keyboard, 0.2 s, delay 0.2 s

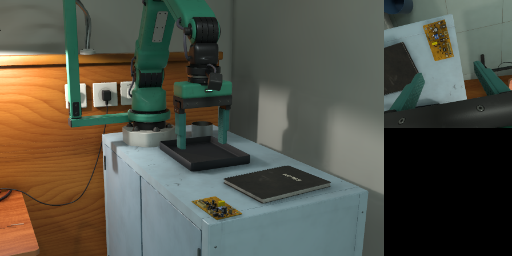R 23 238 898, 0 100 0, -89 0 -45, 85. Camera 380, 0 23 97, 100 -1 0

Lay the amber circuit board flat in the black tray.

> d6 f31 s4
